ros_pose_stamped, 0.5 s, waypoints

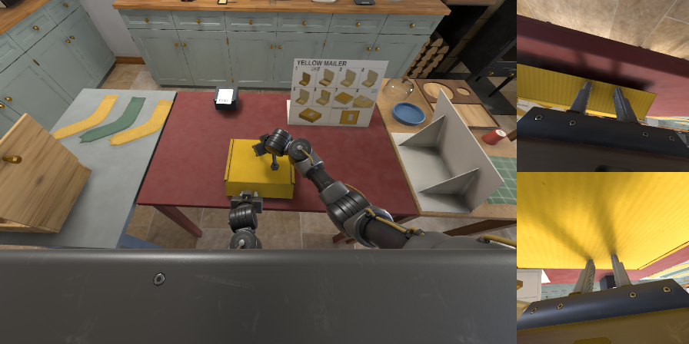R 628 -10 81, 52 28 -80, -48 88 -1, 30. L 422 37 38, 69 -3 -72, 4 100 0, 41. Base. Head 0 60. Camera 112 0 755, 50 0 -86, 0 -100 0
right_pose: {position: {x: 0.6284, y: -0.0099, z: 0.0812}, orientation: {x: -0.236, y: 0.920, z: 0.075, w: 0.304}}
right_gripper: {position: 0.0301}
left_pose: {position: {x: 0.4220, y: 0.0372, z: 0.0375}, orientation: {x: 0.020, y: 0.927, z: -0.010, w: 0.373}}
left_gripper: {position: 0.0406}
base: {forward: 0.0000, left: 0.0000, turn_left: 0.000}
head: {pan: 0.000, tilt: 1.048}

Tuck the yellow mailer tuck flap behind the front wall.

right_pose: {position: {x: 0.6266, y: -0.0108, z: 0.0703}, orientation: {x: -0.239, y: 0.923, z: 0.073, w: 0.292}}
right_gripper: {position: 0.0303}
left_pose: {position: {x: 0.4357, y: 0.0380, z: 0.0245}, orientation: {x: 0.020, y: 0.888, z: -0.010, w: 0.459}}
base: {forward: 0.0002, left: 0.0000, turn_left: 0.000}
head: {pan: 0.002, tilt: 1.048}
